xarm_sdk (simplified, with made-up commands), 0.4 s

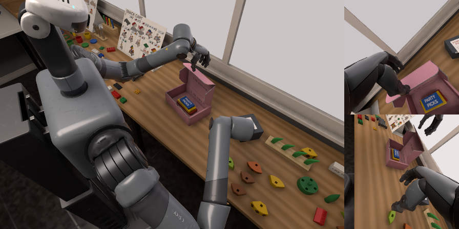R 476 -173 985, -3 -7 -100, 48 87 -7, 67, tips 17 5 124, 27 88 125, 6 89 125, -16 89 121. L 605 164 1084, 0 0 -100, -100 -5 0, 49, tips 17 -14 123, 27 -80 125, 6 -80 124, -16 -80 121. Base. Camera 78 -450 1710, 32 53 -79, 86 -52 0
right.set_servo_cartesian([476.3, -173.0, 985.3, -175.9, 0.5, 151.1])
right.set_gripper_position(592)
right.move_thumb(16.5, 5.1, 124.0)
right.move_index(27.4, 88.5, 124.7)
right.move_middle(5.6, 88.5, 124.7)
right.move_ring(-16.4, 88.9, 120.9)
left.set_servo_cartesian([604.8, 163.7, 1083.7, 180.0, 0.0, -87.1])
left.set_gripper_position(438)
left.move_thumb(17.1, -13.7, 123.2)
left.move_index(26.5, -79.7, 124.6)
left.move_middle(5.6, -79.5, 124.5)
left.move_ring(-15.5, -79.9, 121.0)
base.move(0.0, 0.0, 0.0)

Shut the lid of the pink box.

right.set_servo_cartesian([476.0, -172.9, 985.4, -175.9, 0.5, 151.1])
right.set_gripper_position(594)
right.move_thumb(16.6, 5.2, 124.0)
right.move_index(27.6, 88.6, 124.8)
right.move_middle(5.6, 89.1, 124.6)
right.move_ring(-16.4, 88.8, 120.9)
left.set_servo_cartesian([621.9, 164.7, 1047.3, 160.2, 0.1, -87.1])
left.set_gripper_position(434)
left.move_thumb(17.2, -13.5, 123.2)
left.move_index(26.5, -79.9, 124.6)
left.move_middle(5.6, -79.8, 124.4)
left.move_ring(-15.9, -80.2, 121.0)
base.move(-0.1, 0.0, 0.0)
